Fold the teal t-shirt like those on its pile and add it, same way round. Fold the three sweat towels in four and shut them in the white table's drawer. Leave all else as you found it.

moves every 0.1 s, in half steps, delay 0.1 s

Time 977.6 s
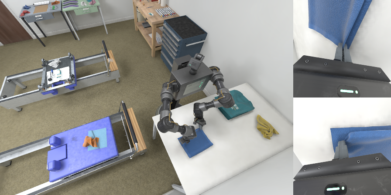C557 R581818323501600500583499556000e529718329 L634817353527583451458556572003e656716379

R480504510
R478502510
R480500510
R482488508
R486470506
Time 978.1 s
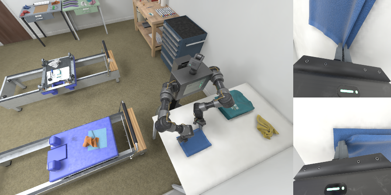C557 R577818325501600501583499556000e524718330 L634818353527583451458556572003e656716379

R494452502
R500448500
R502464498
hold
hold
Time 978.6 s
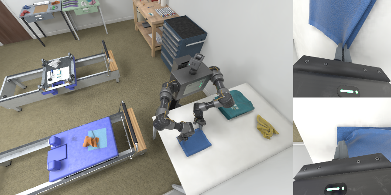C557 R575808326500600500583499556000e521712332 L634817353527583451458556572003e656716379

R500500500
hold
hold
L500498500500500500510
L500496500498500500517
L500494502
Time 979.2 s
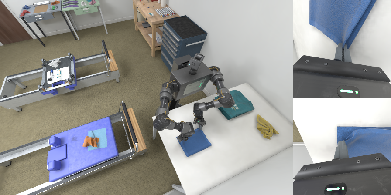C557 R575808325500600501583499556000e521712332 L634817353527583451458556572006e656716379

L498494504500500500503
L498494504
L498494506
L496490512
L492486516
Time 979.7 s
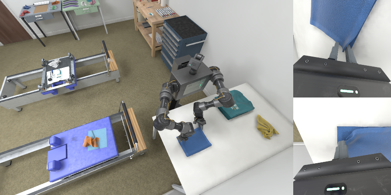C557 R576808325500600501583499556000e521712332 L634816354527583451458556571022e656715380

Le498500500
L498496504
hold
hold
R502482500498492500510 L500482508504496506500
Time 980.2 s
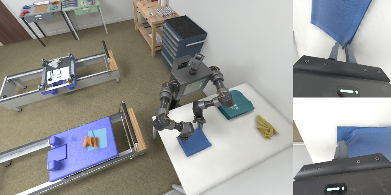C557 R576808325500600501583499556000e521712332 L633814356527583451458556571022e655714380

R504464498498486500500e504470506 L498462514508492510503
R506448498498476500500e504458510 L502448516512486516500e538434514
R508446498500468502500 L506444518514482520500e546426518
R508456498500464502500 L512452514510476522500e554446516
R508468496500464500504 L520464506504474520500
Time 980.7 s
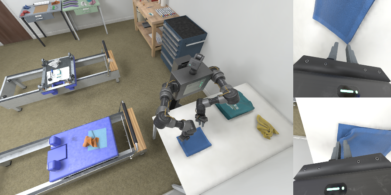C557 R577799325500600499573500569010e522704334 L633805359522589459446546571025e663703382

R508478496500464500500 L528474502500472518500
R508480496500464500500 L532476500498474516500
R508480496500462500500 L536478500498474516500
R508482498500462500503 L540478498498472516500
R510484498500462500500 L544480496498472518500
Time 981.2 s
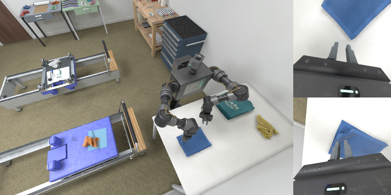C557 R579792324500600499546500589014e523700335 L640797360516592464424535555025e678697385

R510486498500464500500 L546482496498474518503
R510488496500462500500 L550484498500474518500
R508488498500462500504e512484504 L552486498500472516500
R508490498500464502500 L552488500498472516500
R508490498500464500500 L552488500498474516500
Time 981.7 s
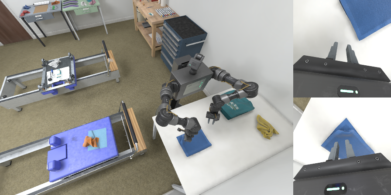C557 R581789323500600500513500599021e525697335 L652792359510594466408522534028e696696391

R508490498500462500500 L550490502498474516500
R508490498500462500503 L550492504498472518500
R510492498500464500500 L548494506498472518500e562504538
R510494500500464500500 L546496508498474516503
R510494500500462500500 L544496510500474516500
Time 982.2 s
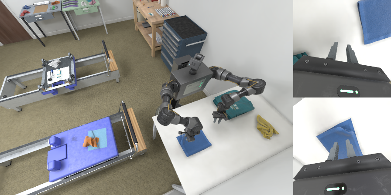C557 R583786323500600500480500598024e527694336 L665790360503594466401507510028e714697400

R508492498500462500503 L540498514500474518500
R508492498500464500500 L538498514500474518500
R510492498500464500500 L538498516500474518500
R510492498500462500500e512486504 L538498518502474518500
R510492498500462500503e512484506 L538500520502474518500
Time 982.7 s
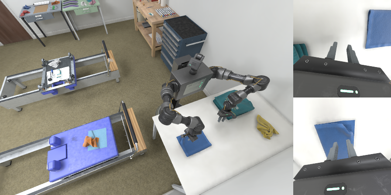C557 R586785322500600500448500586027e530693336 L676789364497594465401491486031e729700411

R510494500500464500500 L538500520500474516500
R510494500500464500500 L538498518500474516500
R510492498500462500500 L538498518500474518500
R510494498500462500503 L538500520502474518503
R510494500498464500500 L538498522502474518500e538512560
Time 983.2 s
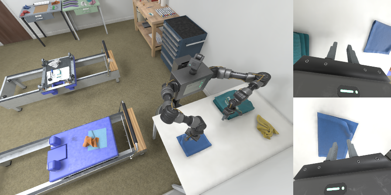C557 R588783322500600500422500563030e533690337 L686789369490593464410476463031e741705425

R510494500498464500500 L538498522500474518500e536512562
R510494500500462500500 L538498524500474518500
R510496498500462500503 L538500526500474518500
R512496498500462500500 L538500526502474518500
R512496500500464500500 L538498528502474518500
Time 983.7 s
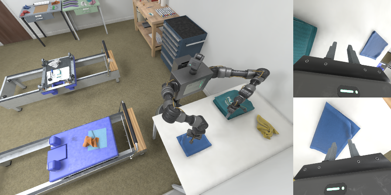C557 R591782322500600499406500534036e536688337 L696789375484591462426463444034e750709442

R512496500500464500500 L536498528500474516500
R510498500500464500503e514488506 L536498530500474516500
R510498500500462500500 L536498530500474518500
R510498500500464500500 L534498530500476518500
R510498500500470500500 L528500526502480514500
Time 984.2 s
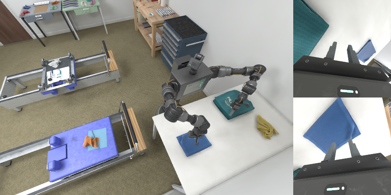C557 R594781321500600500400500500039e539686338 L705788382479588457448453428034e756715460

R506498500500478500500 L520500518502484510500
R502500500 L512500510
hold
hold
hold
